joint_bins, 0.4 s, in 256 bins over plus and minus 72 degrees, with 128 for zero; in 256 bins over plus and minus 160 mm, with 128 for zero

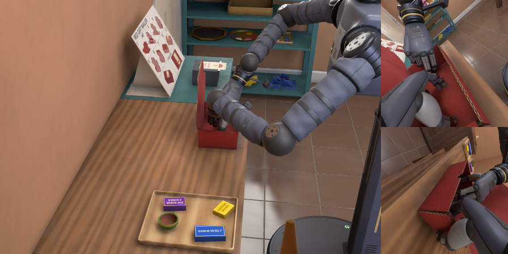R joints 58 51 -94 110 40 -30 -22, 490 -123 827, 54 -8 -84, 2 100 -8, 20, tips 17 31 124, 24 67 126, 6 65 124, -10 44 57, -22 41 52. L joints 45 27 -66 89 75 -59 -42, 475 12 817, 1 -1 -100, -3 100 -1, 66, tips 14 -7 124, 23 -88 125, 6 -88 125, -10 -41 65, -21 -39 58. Torso joints 734. Base. Camera 360 1553 1763, 13 -85 -51, -99 -15 0

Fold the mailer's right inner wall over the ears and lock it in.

129 129 127 128 130 130 126 0 131 159 111 125 111 122 127 112 121 128 128 125 128 127 128 128 128 128 128 128 128 128 181 128 128 128 128 128 128 128 128 128 128 128 128 128 128 128 128 128 128 128
